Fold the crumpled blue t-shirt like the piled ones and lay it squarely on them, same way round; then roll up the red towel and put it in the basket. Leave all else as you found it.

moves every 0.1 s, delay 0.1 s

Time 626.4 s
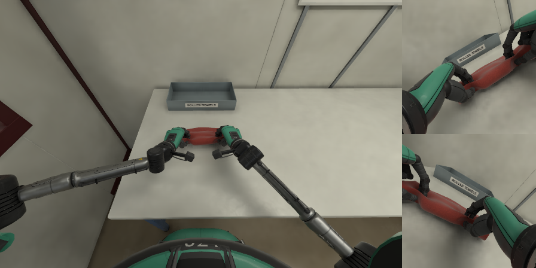C550 R521630351474588540491456590009t517538623i524562625m506562625r490543556l478542551e587600241 L485630348526588540492544410007t517463623i524441625m506439625r490457556l478459551e398575268 E500546

R500501492t501517493 L500501492499499500500
R501499485498501500500 L500499487498499500500
R501496481497501500500 L500497483497500500500i498510496m499512495
R500495480497500500500 L500495482497500500500t501481492
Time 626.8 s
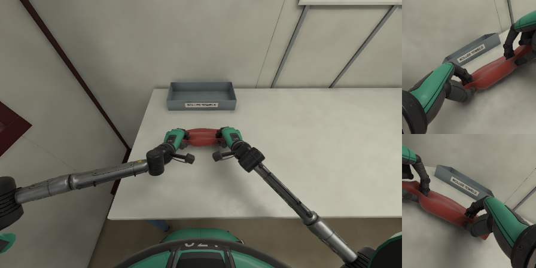C550 R521630347474588539492458590009t517538623i524562625m506562625r490543556l478542551e588600238 L485630345526588540493543410007t517462623i524440625m506439625r490457556l478459551e397575266 E500546

R500494483496500500500 L500494485496500500500
R500494494494500500500 L500494495494500500500
R500494505491500500500 L499494506491500501500
R500494511490499500500 L500493511490500500500
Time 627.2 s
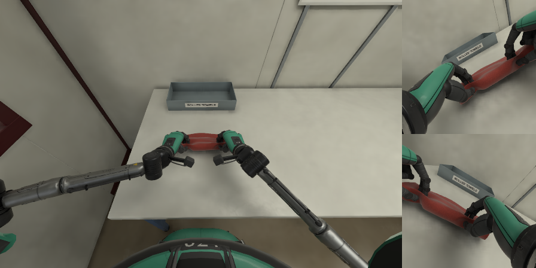C550 R522627341474590534492463593009t516538623i524561625m506562625r490543556l478542551e590599236 L485627339526590534493537407007t516462623i524440625m506440625r490457556l478459551e395573265 E500546

R500494511490499500500e504494526 L500493512490500500500
R500494511491500500500 L500494511491500500500
R500494510491500500500 L500494510491500500500e503488514
R500495510490500500500 L500496510490500500500
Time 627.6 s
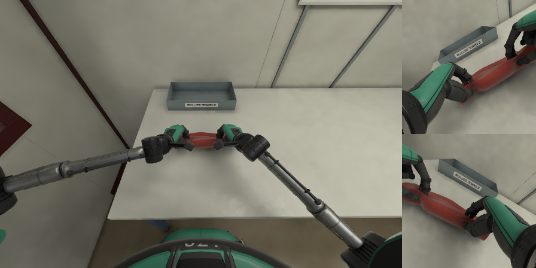C550 R522625344474594520491477597009t516537623i523561625m506561625r490543556l478542551e591597246 L485625343526594521493523403006t516463624i524441625m506441625r490457556l478459551e396569270 E500546

R500497510490501500500 L500497510490500500500i498510497m500510496
R500498510491501500500 L500498510490500500500
R500498510491500500500 L499498510491500500500t502480492
R500498510491500500500 L500498510491499500500
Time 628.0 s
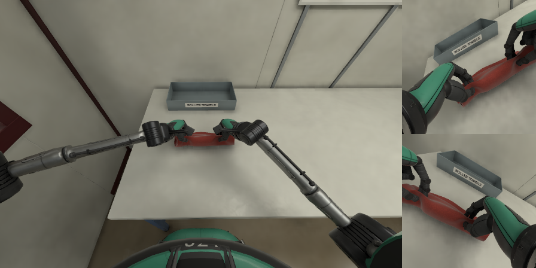C550 R521624348474596507492491599009t516537623i523560625m506561624r490543556l478542551e589595255 L485624347526596507493509401006t516463624i523441625m506442625r490457556l478459551e398565276 E500546

R500498509490501500500 L500498510491499501500t502479492
R501498510490501500500 L500498510491500501500
R500498510491501500500 L500499510490500500500i499510497m499510496
R500500510491501500500 L500500511490499500500i499511496
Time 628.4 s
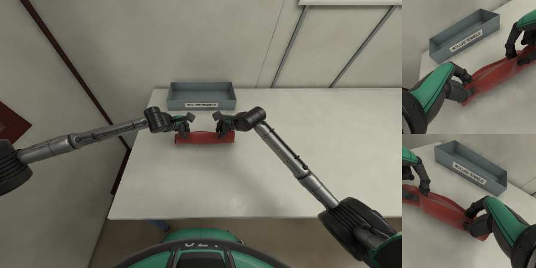C550 R521623352474596493493505600009t516536623i523560625m506560624r490543556l478542551e585593263 L485623351525597494494495400006t516463624i523441625m507442625r490457556l478459551e401563280 E500546

R500501510491501500500 L499501511491499500500t502478491
R500501511491501500500 L499501510491499500500
R500501511491501500500 L500501510491499500500
R501501510491500500500 L500502511491499500500
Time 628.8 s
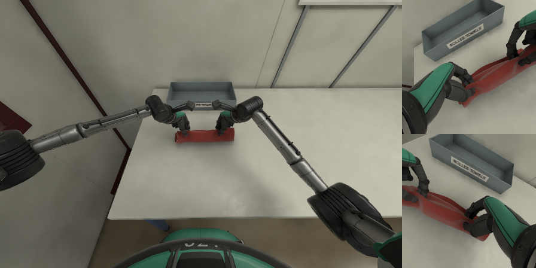C550 R521624356474595480494519598009t516536623i523560625m506560624r490543556l478542551e580591271 L485624355526595480495481402006t516464624i524442625m506443625r490457556l478459551e406561285 E500546

R500502510490500500500 L500502511491499500500
R500503510490501500500 L500502510491499500500
R500503510491501500500 L500503510491499500500
R500504510491501500500 L499505510490499500500m499510496
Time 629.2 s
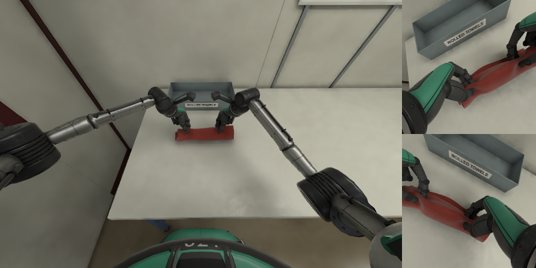C550 R521625360474591467495533594009t515536623i523559625m506560624r490543556l478542551e575587278 L485625359526591468496468405006t516464624i524443625m506443625r490457556l478459551e412561289 E500546

R501504510491501500500 L499505509490499500500
R500505509491501500500 L500506509491499500500
R500505509491502500500t502520492 L500506510491499500500t502477491
R500506510491501500500 L500506510491499500500
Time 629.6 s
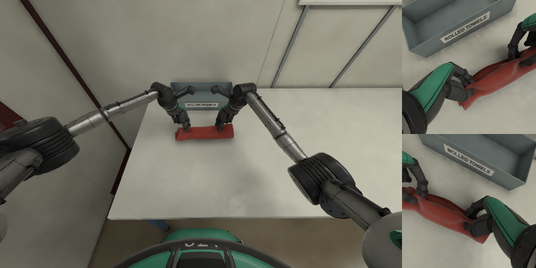C550 R521626364473585455496546589008t515536623i523559625m506559624r490543556l478542551e569581286 L485626362527585455497454411006t515464624i524443625m506443625r490457556l478459551e421561294 E500546

R500507510491501500500 L500507510492499500500
R500507509492501500500 L499508509492500501500
R500507508493500500500 L499508507493500501500
R500506506495500500500 L500506505495500501500
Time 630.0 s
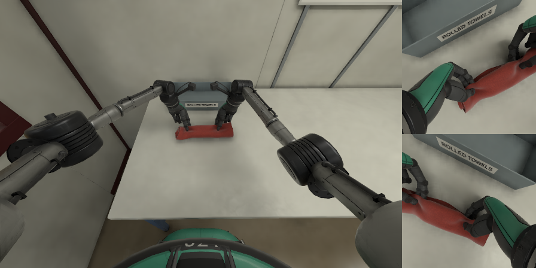C550 R522629367472578444497557582009t515536623i523559625m506559624r490543556l478542551e561572293 L485629366528578444497443418006t515464624i524443625m505444625r490457556l478459551e434560298 E500546

R500505504497500499500 L500505504497500501500
L500504502
L500503501499499500500
R500503500500500500500
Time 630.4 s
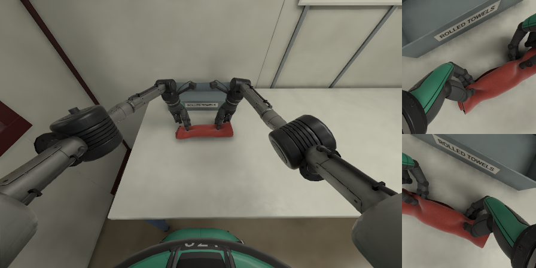C550 R521630369473575440497562579009t515535624i523559625m506559623r490543556l478542551e555564298 L485630368528575440497438421006t515465625i524443624m505444625r490457556l478459551e444559300 E500546

hold
hold
R501503501502500499500m500492498 L499502501503501501500i498509497
R501502502505500499500t501512496i499497499m500498500r500499502l500499501 L499501502506501501500t502485495i499503499m500502498r500501502l501500501
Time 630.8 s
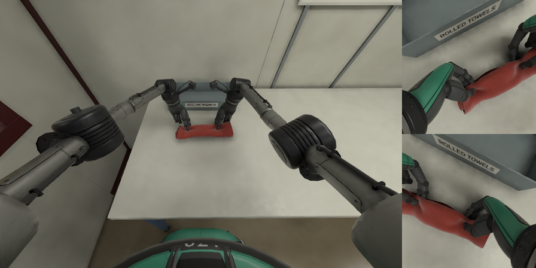C550 R521630369473575440497562578009t515535624i523559625m506559623r490543556l478542551e555564298 L485630368528574440498437422006t515465625i524443624m505444624r490457556l478459551e444558300 E500546

R501502504508501500500t500496499i500508500m500509501r500496504l500499503 L499501504509501501500t500503499i500491501m501490500r500503506l501501503
R502502505510501500500t499485501i501515501m500516501r500498508l501498507 L499502505512500500500t500515500i500483501m501482501r500502508l501502507
R502501505512500500500t499484501i501515501m500515501r500499507l501498506 L500501506513500499500t499518500i500483500m501482501r500501507l500501504e471503494
R501500506514500500500t499486500 L500500506514500499500t499516500m500489501e474501494
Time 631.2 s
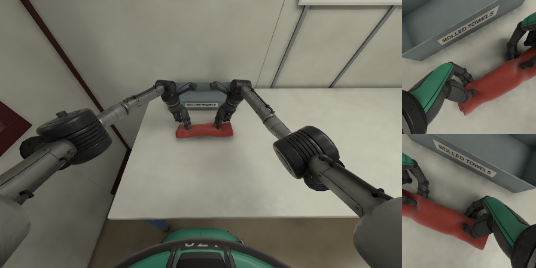C550 R521630371473581448497553585023t516529624i523567625m506567625r490540561l478541555e560571294 L485630369527582449497447415020t516470624i524434626m506435625r490459561l478460554e435560298 E500546

R501501505513500501500t499491500i500503500m500507501r500500502l500500502 L500500506513500500500t499511499i500497500m500492501r500500502l500500502
R501501505512500501500t499494500l500500502 L499500506512500499500
R501502506511500500500r500500501 L499501506511500499500m500496500
R501502506510500500500t499500500 L499501506510500499500t499500500l501500501
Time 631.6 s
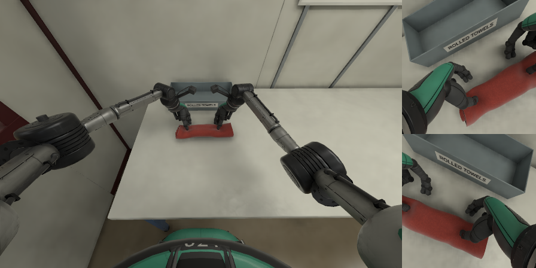C550 R521630374472589464497536593047t516513624i524575626m507576625r490540566l479539559e565578289 L485630373527589465497464407048t515487624i524424626m506424625r490459565l478460558e427561296 E500546

R500501506509500500500t499503500 L500501506509500500500t499497500
R500501505508500500500t498506500 L500501506508500500500t499495500m500501500
R501502505506500500500t498507500m500498500 L500501505506500499500t498493500m500502500
R501503505t498508499 L500502505504500499500t498492500m500503500
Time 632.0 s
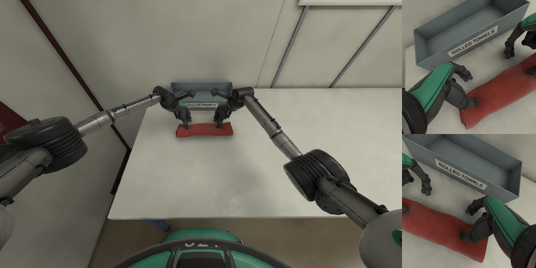C550 R521630377472593476496524597050t516511625i524575626m507578626r490540566l479539560e568581286 L485630376527593477497477403050t516489624i524425626m506422625r490459566l479460559e423562294 E500546

R501503504t498508499m500498500 Lt498492500
R501503502501501500500t498509499 L500503503t498492500m500501500
Rt498508499 Lt498492500
Rt498508499 Lt497492500
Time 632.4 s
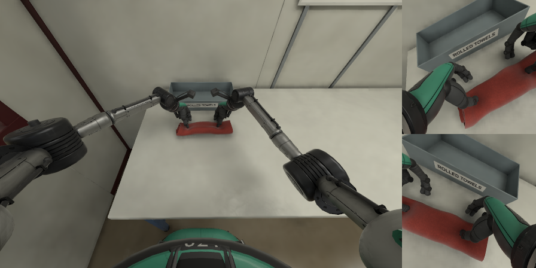C550 R521630379472594478497522598045t516515624i524575626m507576626r490540566l479539560e567581287 L485630377528594479496480402045t516485624i524425626m506425625r490459566l479460559e424562294 E500546

Lt497492500
Rt498507500
Lt498493499
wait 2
Lt497495499
Rt497505499
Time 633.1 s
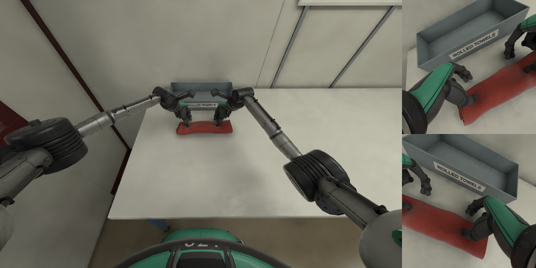C550 R521630379472594479497521598041t515519624i524575626m507576626r490540566l479539560e567581287 L485630378528594479496480402041t515481624i524425626m506425625r490459566l479460559e424562295 E500546

Rt497504499
R501502500 L499503500
R501499500501500500500 Lt497496499
R501495500
R501492500502499501500t498503500
R500489499503499500500t498502500 Lt497497500
